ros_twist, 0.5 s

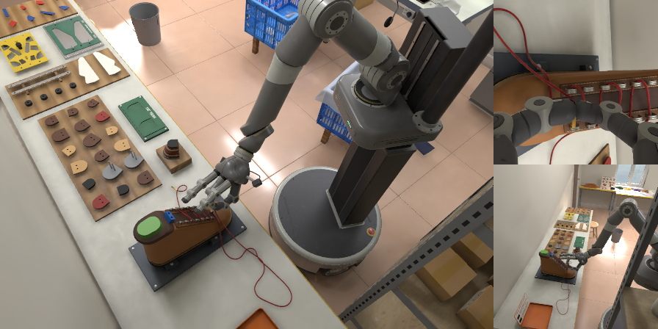R 641 252 130, 57 58 -58, 62 16 77, 0, tips 0 -11 158, 30 105 171, 0 8 160, -30 106 171. Base. Camera 701 771 1128, -16 -55 -82, -98 21 5

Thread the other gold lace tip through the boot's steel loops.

twist: {linear: {x: -0.034, y: -0.017, z: 0.055}, angular: {x: -0.01, y: -0.01, z: 0.00}}
gripper: {position: 0.000}
thumb: {thumb_x: 0.000, thumb_y: 0.000, thumb_z: 0.000}
index: {index_x: 0.000, index_y: 0.000, index_z: 0.000}
middle: {middle_x: 0.000, middle_y: 0.000, middle_z: 0.000}
ring: {ring_x: 0.000, ring_y: 0.000, ring_z: 0.000}
cmd_vel: {linear: {x: 0.000, y: 0.000}, angular: {z: 0.000}}
